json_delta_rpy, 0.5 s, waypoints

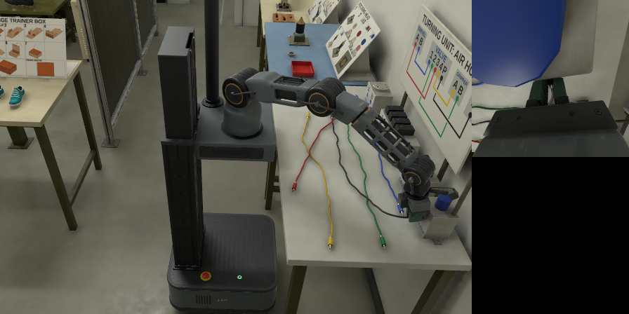R 604 -366 909, 24 1 -97, 1 -100 0, 13. Base. Camera 39 -1249 1843, 0 77 -63, 100 2 3

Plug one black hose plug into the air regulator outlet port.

{"arm": {"position": {"x": 15.5, "y": -0.2, "z": 0.2}, "rotation": {"roll": -0.2, "pitch": -0.4, "yaw": -0.1}, "grip": 0.00}, "base": {"forward": 0.1, "left": 0.0, "turn_left": 0.0}}
